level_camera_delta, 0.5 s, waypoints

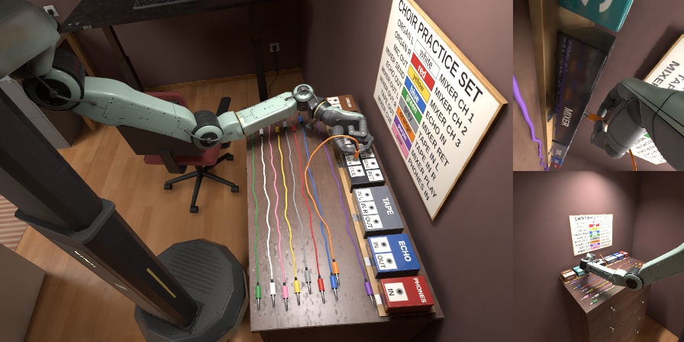R 221 707 639, 9 25 -96, 100 -5 8, 0, tips 21 44 128, 24 69 131, 8 54 75, -14 51 68. Base. Camera 797, -9 76 65, 99 12 0

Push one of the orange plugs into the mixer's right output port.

R500519500500500501500t504520489i504481488m500500500r500499500 B500500500
